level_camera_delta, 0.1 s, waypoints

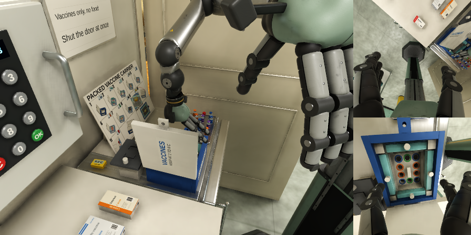R 15 507 610, 12 99 -3, 95 -12 -29, 123, tips 0 -72 145, 23 102 129, 0 69 147, -23 102 129. L 127 139 219, 0 100 0, -31 0 95, 126, tips 0 76 145, 23 -74 147, 0 -74 147, -23 -74 147. Base. Camera 665, 0 57 82, 100 -1 0

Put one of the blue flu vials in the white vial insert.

R524501554500520499476t500512500i500500500m500486500r500501499 L500500500500500500500 B500500500
